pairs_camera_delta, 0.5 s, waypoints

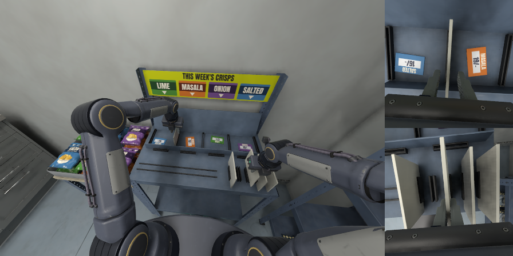R 293 199 607, 2 55 83, 99 7 -8, 6. L -105 19 785, 2 56 83, 99 10 -9, 33. Base. Camera 1543, 0 -71 -70

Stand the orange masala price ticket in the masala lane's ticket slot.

R: position x=-20 y=-99 z=+57 rotation rx=+0.1 ry=-0.1 rz=+0.1 grip=-6 | L: position x=+40 y=-7 z=-7 rotation rx=-12.1 ry=+9.1 rz=+27.2 grip=+67
